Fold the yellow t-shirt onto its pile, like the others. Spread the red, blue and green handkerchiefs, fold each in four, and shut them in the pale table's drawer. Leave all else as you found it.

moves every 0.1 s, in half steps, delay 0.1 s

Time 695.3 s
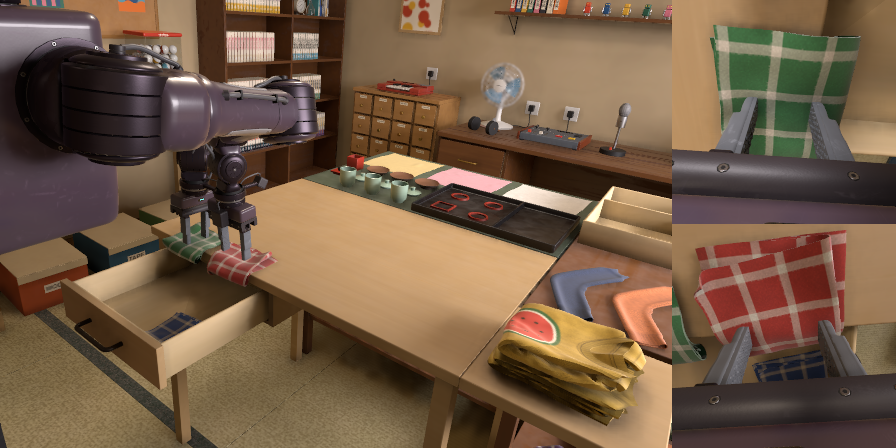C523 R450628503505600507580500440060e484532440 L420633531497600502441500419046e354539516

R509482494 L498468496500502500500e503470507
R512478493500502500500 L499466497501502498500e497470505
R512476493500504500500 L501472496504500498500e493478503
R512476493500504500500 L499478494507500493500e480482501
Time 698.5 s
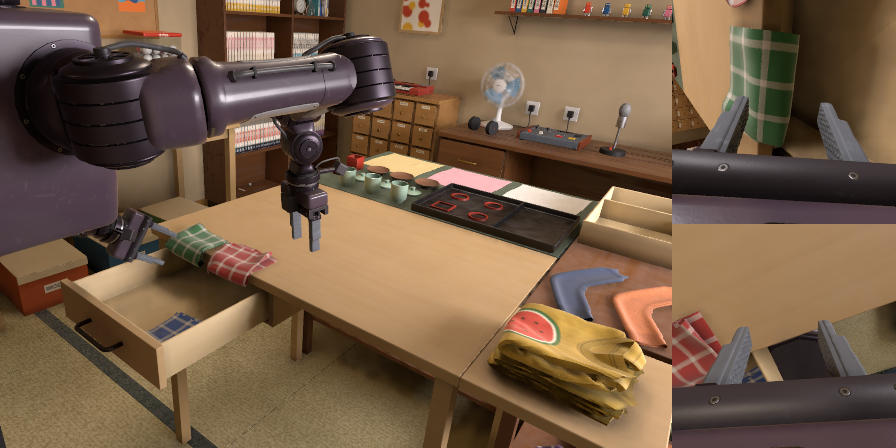C523 R493610484507600505559500419060e510515415 L407634516561554558467584457062e315547501

R525498483500504500500 L507514504510500492500e518532495
R524498485500504500500 L506514506510498492500
R520498487 L504510505509498494500
R513500492500502500500 L503504502505500496500
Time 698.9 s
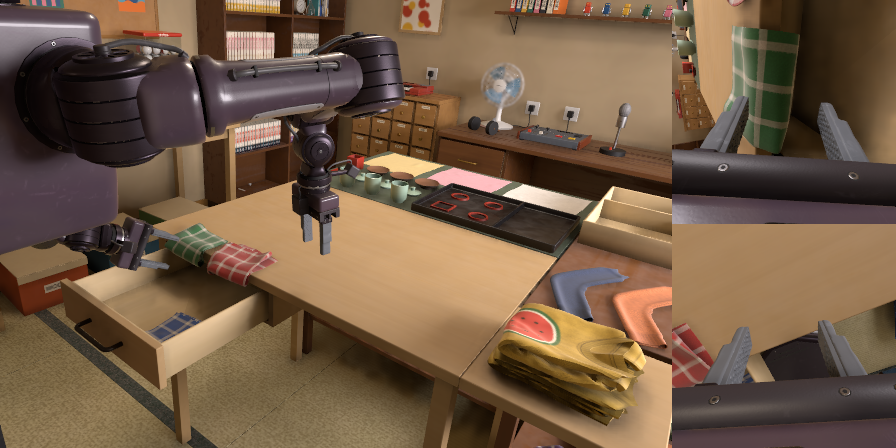C523 R499610481507600505556500417060e512514411 L409637517564545562472589463062e319553500

hold
R499498497
L499500497
hold
hold
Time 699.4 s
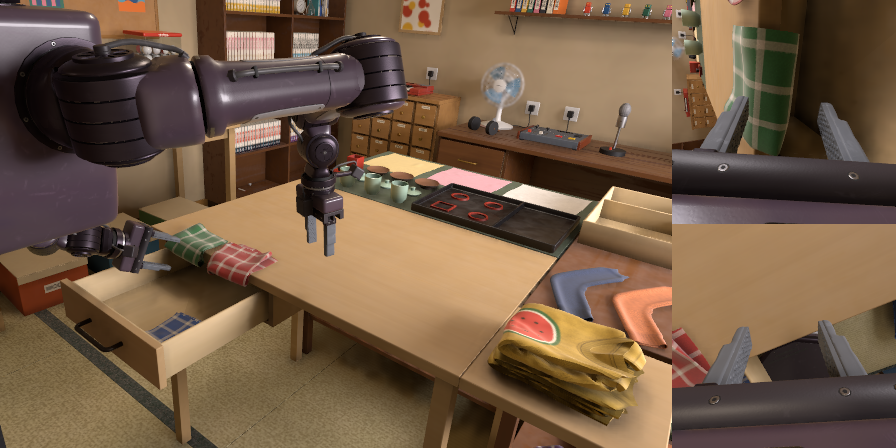C523 R500610481507600505556500417060e512514411 L409638518564544563473590465062e319554500

hold
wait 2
L508500503503500499508
L513500509504500498512
L514500511505500496500
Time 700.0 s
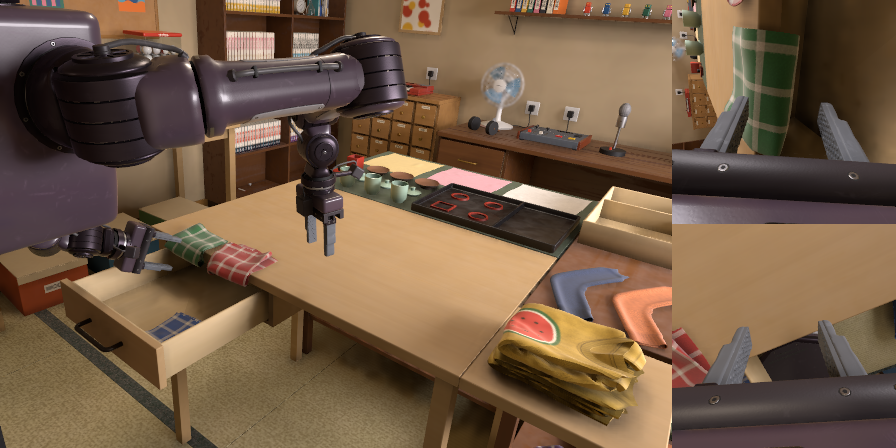C523 R500610481507600505556500417060e512514411 L410638519565543563474590466062e320555500

L512500510505500496500
L511500512504500498500
L513500513504500498500
L513498513
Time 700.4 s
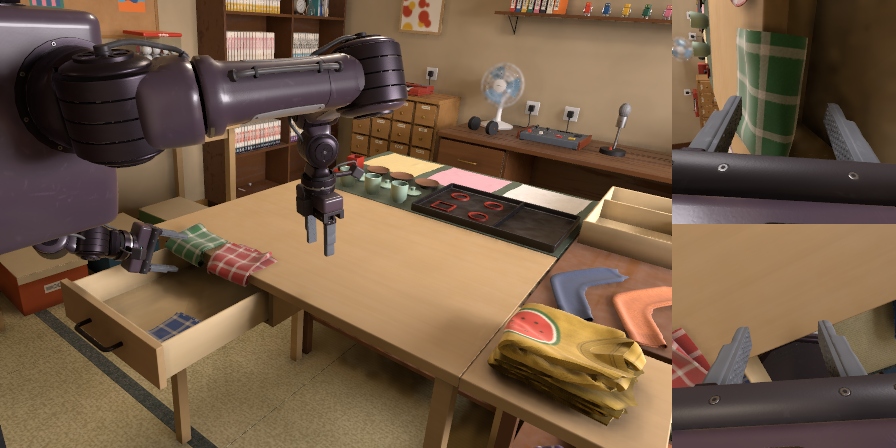C523 R500610481507600505556500417060e512514411 L413638522566539565476592469074e322557501

L513498513501498498500
L512498515
L512500515501500498500
L512498515
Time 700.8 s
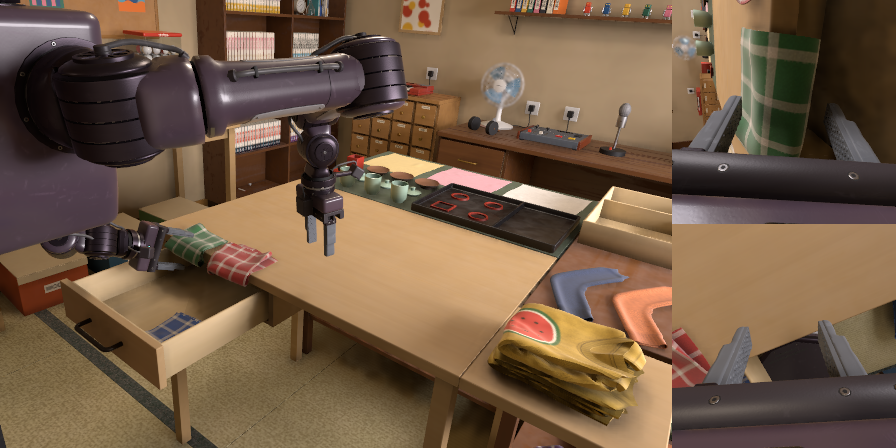C523 R500610481507600505556500417060e512514411 L416638526566538565477592469074e324558501

L513498513
L513498513502500501500
L511496512503500499497
L504494505
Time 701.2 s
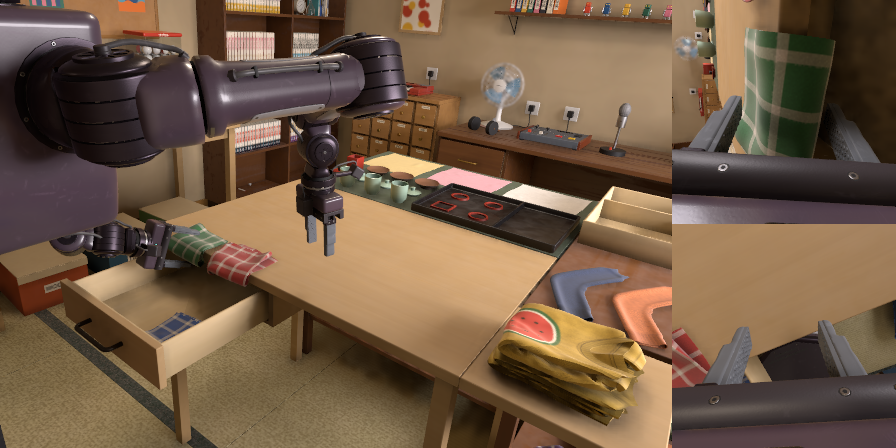C523 R500610481507600505556500417060e512514411 L419638529566537566478593470074e325558502

L496494495
L492492490500500500497
L493492488500500500494
L495492490e501494506
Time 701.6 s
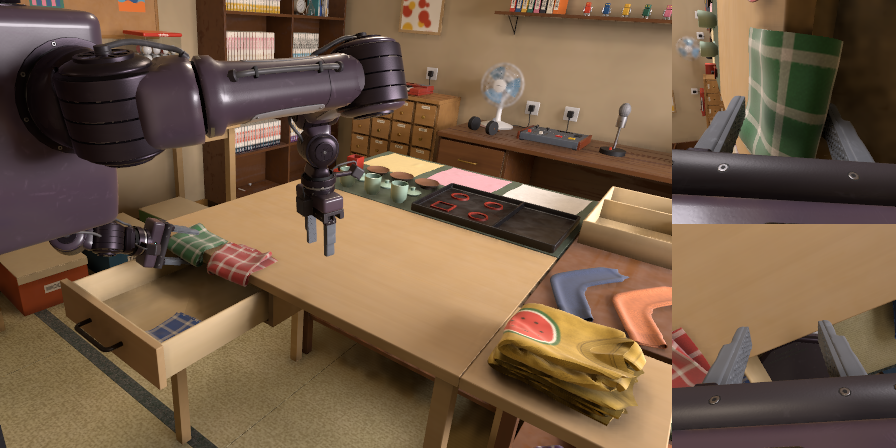C523 R500610481507600505556500417060e512514411 L418637528566537566478593470065e324557502

L494492491500500500496
L495492492
L495494492500500500496
L495496492
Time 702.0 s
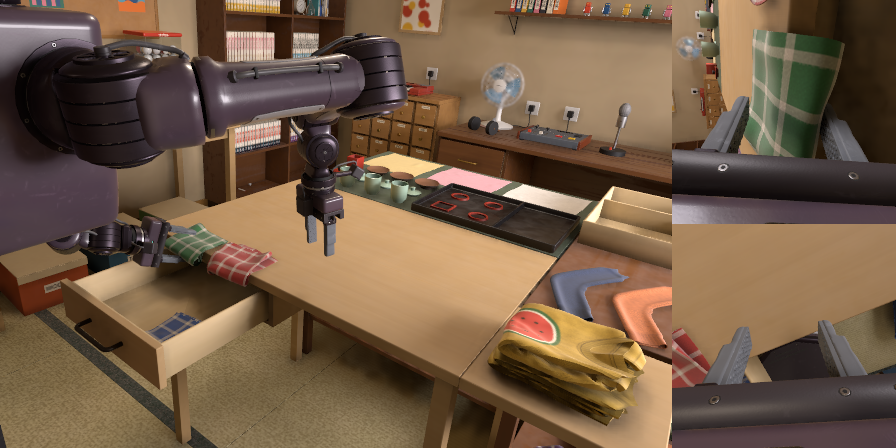C523 R500610481507600505556500417060e512514411 L417636527566537566478593470057e324556502

L495496492500500500496
L497494493
L497494493500500500495
L498494496
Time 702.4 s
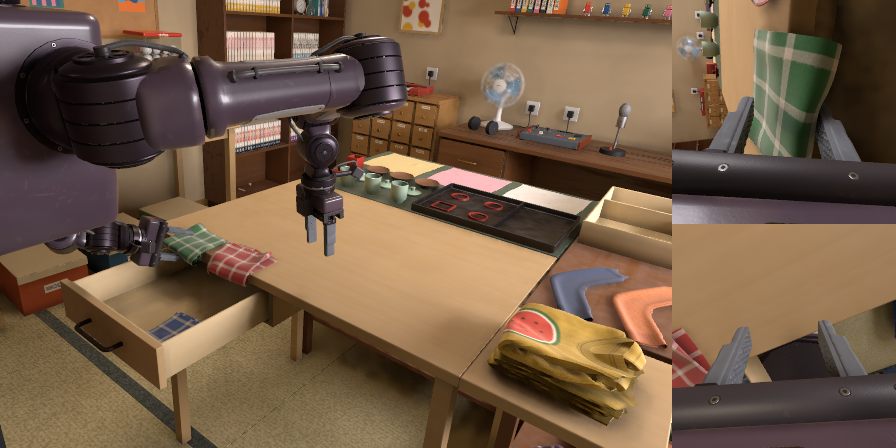C523 R500610481507600505556500417060e512514411 L416635526566537566478593470048e323556502

L498494496500500500495
L498494496
L498494496502500501495
L499494494
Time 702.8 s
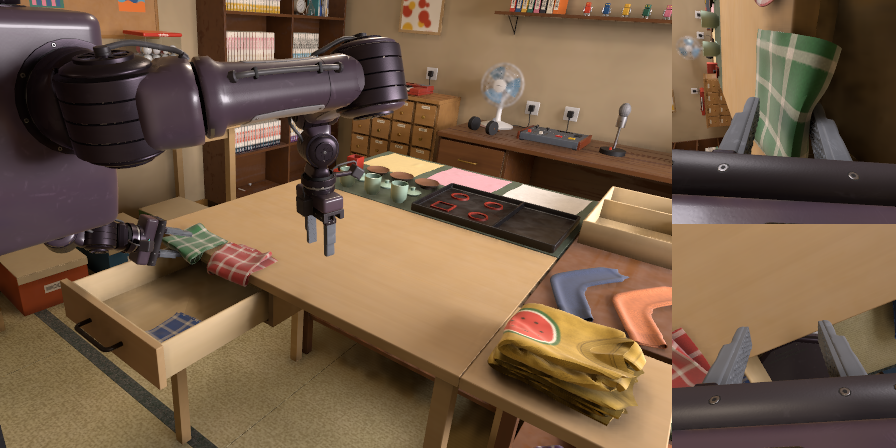C523 R500610481507600505556500417060e512514411 L416634525566537566477593470038e322555502

L501492496500500500496
L498492496
L498494496501500498496
L498494496
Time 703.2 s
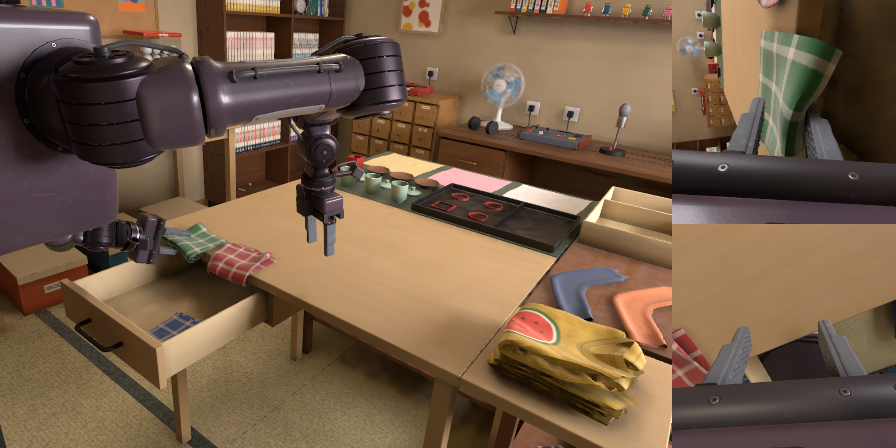C523 R500610481507600505556500417060e512514411 L415633525566537566478593470030e322555502

L499494497
hold
hold
hold
L499498497499500502494
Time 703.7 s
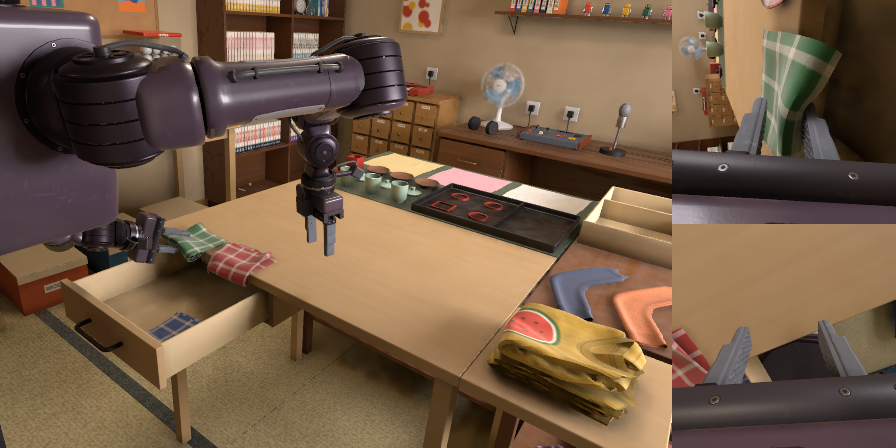C523 R500610481507600505556500417060e512514411 L415632525566537566478593470030e321554502

L499498497499502502489
L499500497
L498502496500500500484
L499504494
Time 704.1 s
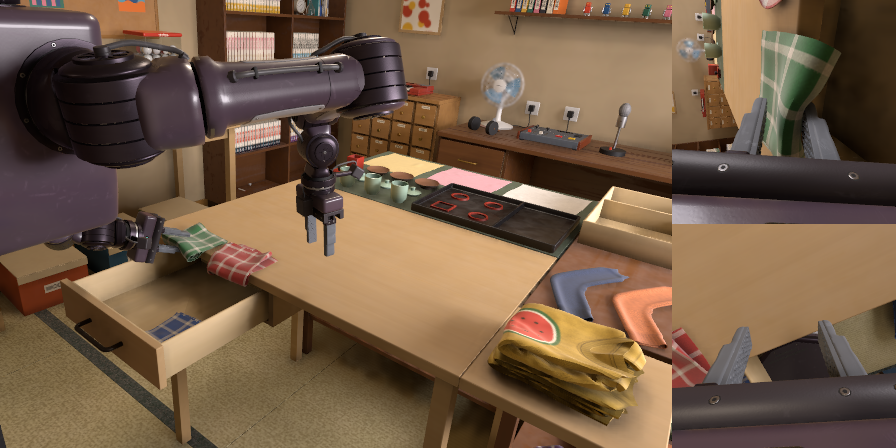C523 R500610481507600505556500417060e512514411 L415633525566537565477593470016e321554502

L501504496500500500492
L499504497500500500492
L498504496
L498504496
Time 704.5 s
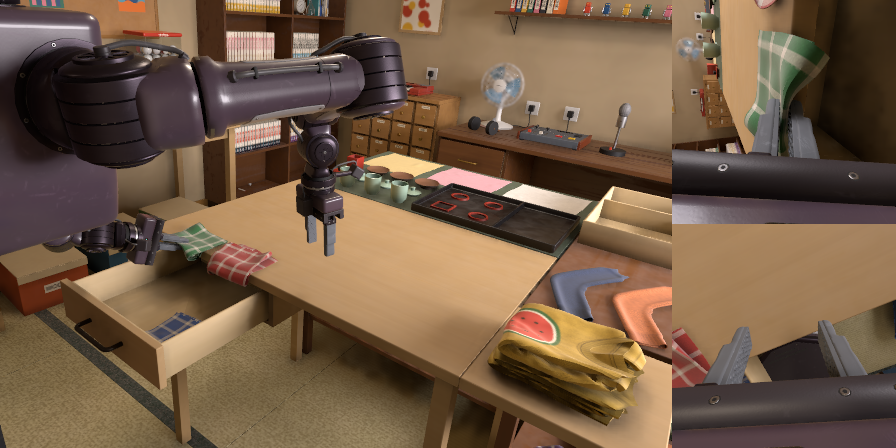C523 R500610481507600505556500417060e512514411 L415634524566537565477593470007e321555501

hold
L499502497
hold
L499500497
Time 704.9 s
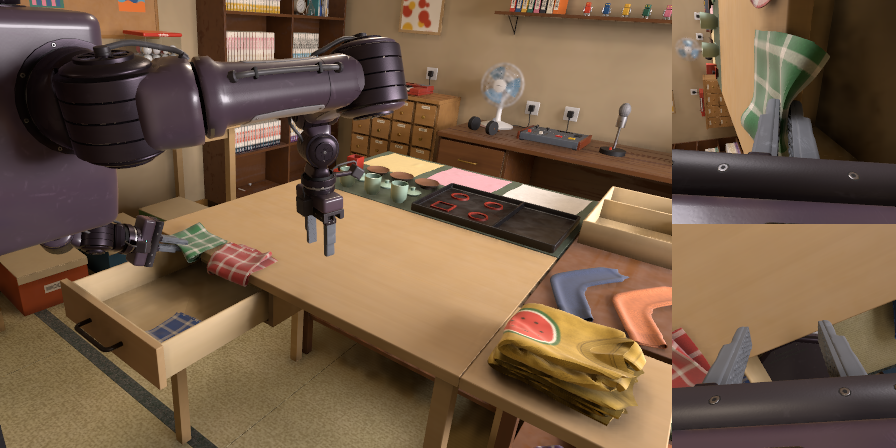C523 R500610481507600505556500417060e512514411 L415635524566537565477593470007e322555501

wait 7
L498498496
L494500491
L489500483497500501500
L487500480496500502500
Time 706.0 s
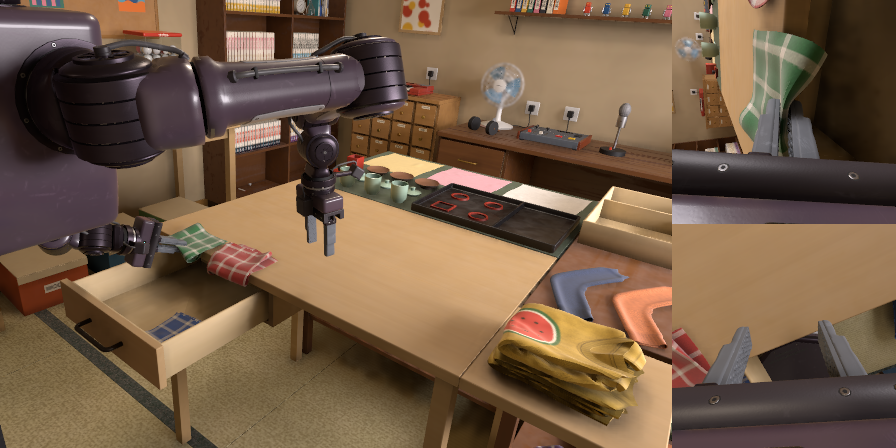C523 R500610481507600505556500417060e512514411 L413635522566538565477592469007e321555501

L486502481496500502500
L488504482496500502500
L489506483495498504495
L490508486494498506500
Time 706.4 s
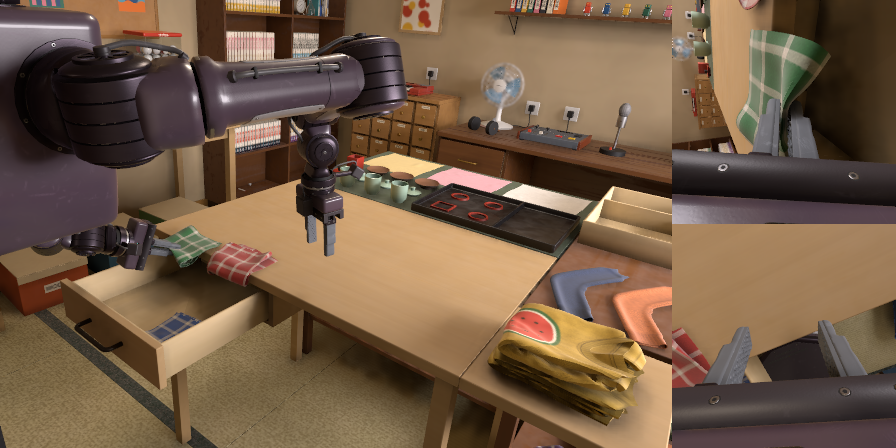C523 R500610481507600505556500417060e512514411 L410636519564542564475590466007e319555500

L492510487492500505500
L493516488491502506500
L493518488491500506500
L493518488491500506500
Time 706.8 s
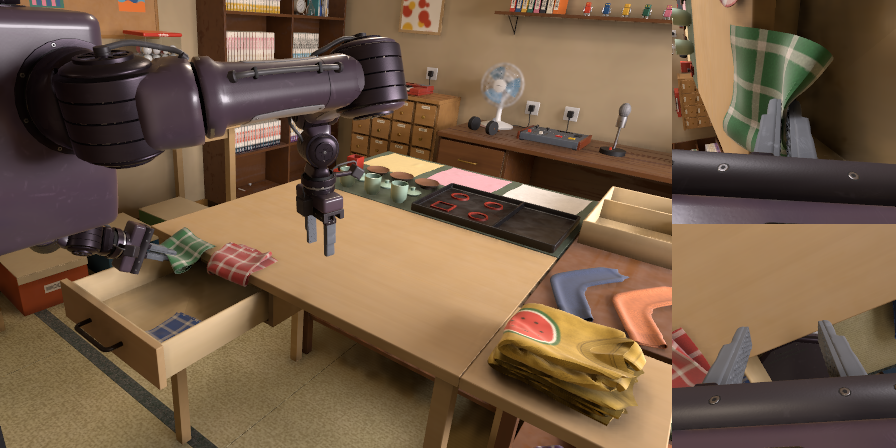C523 R500610481507600505556500417060e512514411 L409639516562549561471587460005e318553500

L493518488492500509500
L495516490492498509500e506494506
L495518490490498508500e506494506
L495518490491500506500e502494504
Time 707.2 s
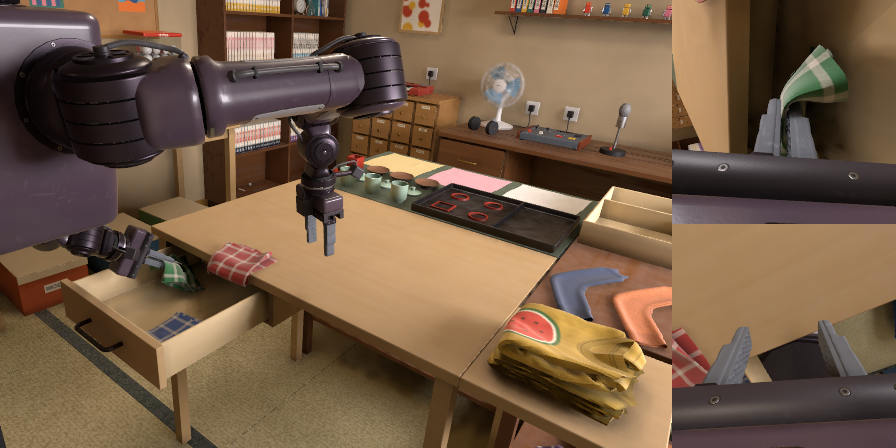C523 R500610481507600505556500417060e512514411 L408644514559557558466582454005e318552501

L494516491492500509500
L495516492492498509500
L495516492490498508500
L495516492493498507500
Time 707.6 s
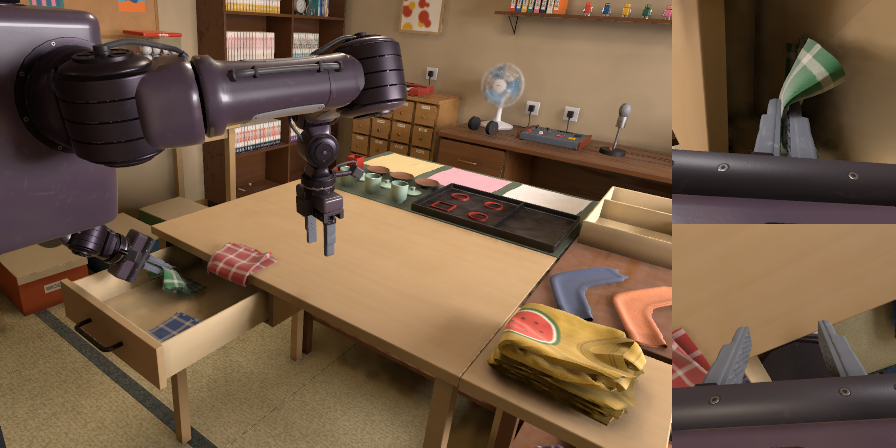C523 R500610481507600505556500417060e512514411 L406648513555564554462577448005e318551501

L495516492493498507500
L494516491493498507500
L494516491493500507500
L495516492493500507500
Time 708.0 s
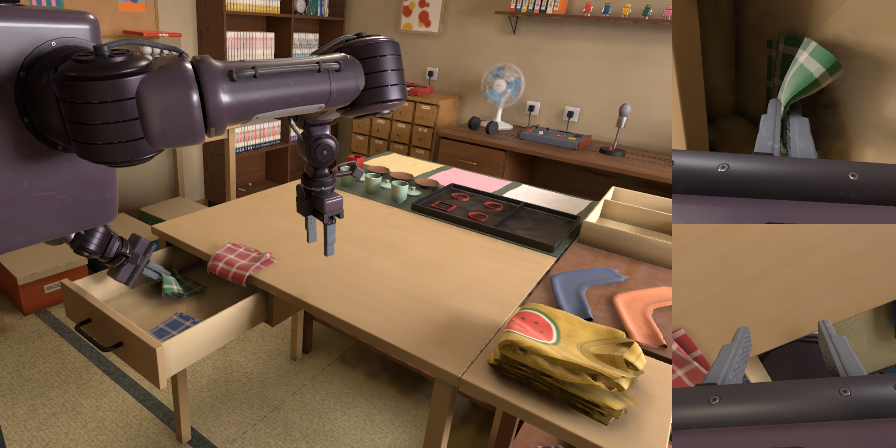C523 R500610481507600505556500417060e512514411 L405652512551569551459572444005e319551501

L495514492493498507500
L495514492494498506500
L497514491494500506500
L495512492494500506500
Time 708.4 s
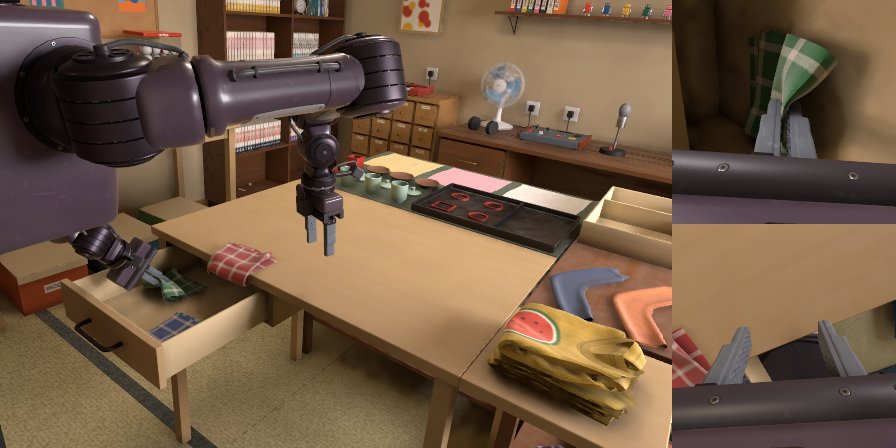C523 R500610481507600505556500417060e512514411 L404655510547574548456567440005e319552502

L497510493495500504500
hold
hold
hold
L501498498499500502514
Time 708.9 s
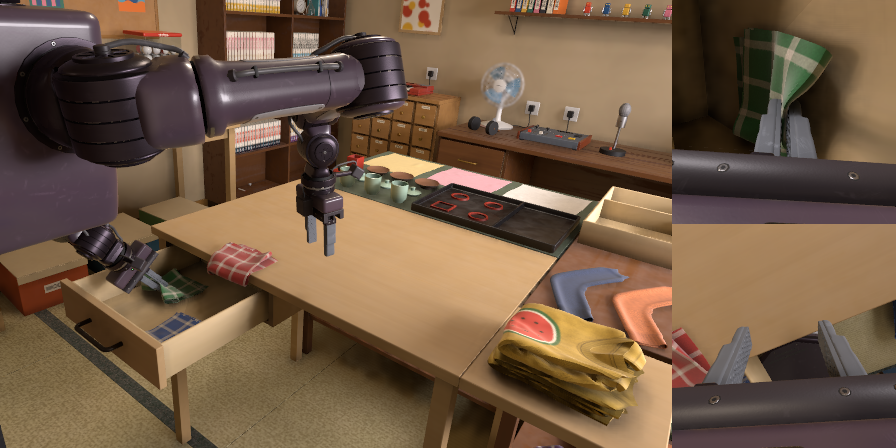C523 R500610481507600505556500417060e512514411 L404657510545576546455565439005e319552502

L501498498499500502515
L500496500
L500496500497500501521
hold
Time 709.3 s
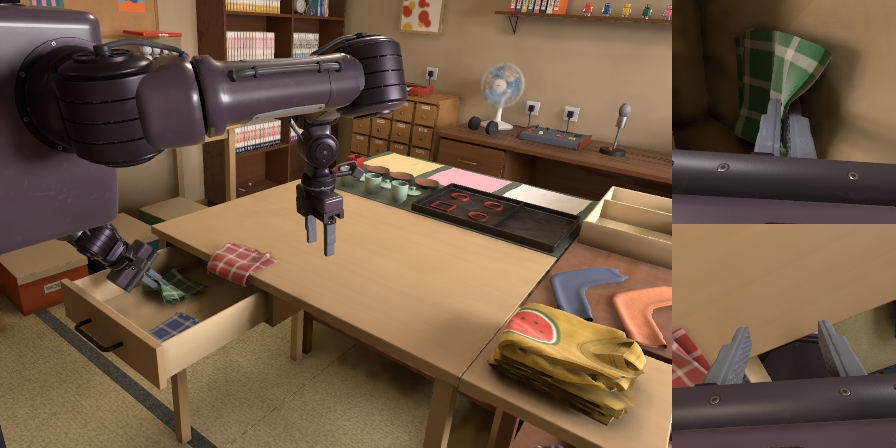C523 R500610481507600505556500417060e512514411 L404657510545577545454563438005e319551502

L500496500499500502527
hold
L501496498499500502506
L497498493496500502500
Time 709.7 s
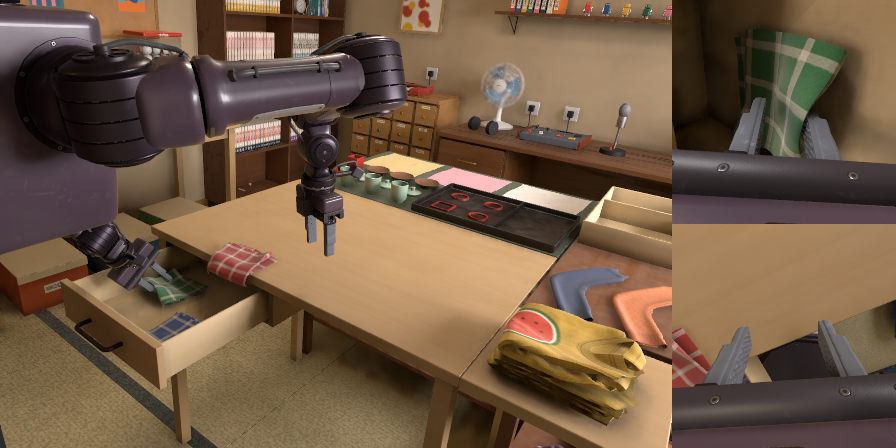C523 R500610481507600505556500417060e512514411 L404656510544578545453562437036e319550502

L493498488492500505500
L492498487491500506500
L492498487491500506500
L492500487491500506500
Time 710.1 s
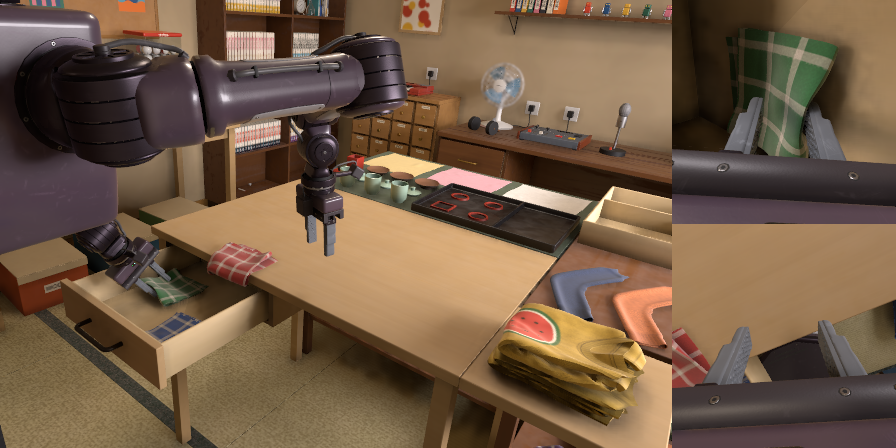C523 R500610481507600505556500417060e512514411 L403656508541582540451556433036e317548502

L492500487490500508500
L493498486490500508500
L491498485491500506500
L492498487493500507500
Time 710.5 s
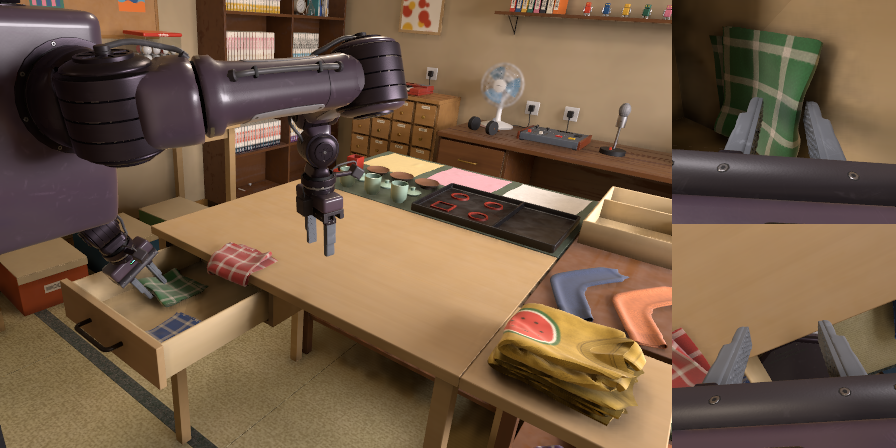C523 R500610481507600505556500417060e512514411 L401656505536587534448549430036e316547502

L492500487493500507500
L490500486491500506500
L492496487491500506506
L497486491496500502500
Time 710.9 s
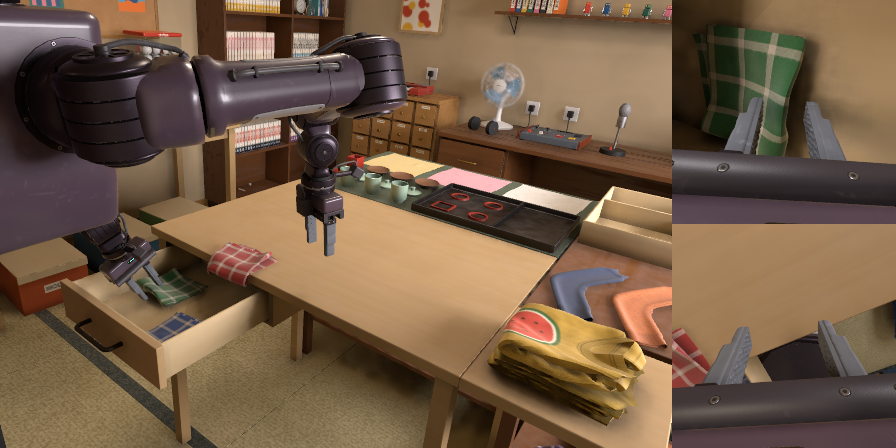C523 R500610481507600505556500417060e512514411 L399656503532591528446542427036e316546502

L501476491501502498500
L503470492503502495500
L502468494504500493500
L503470492504500493500
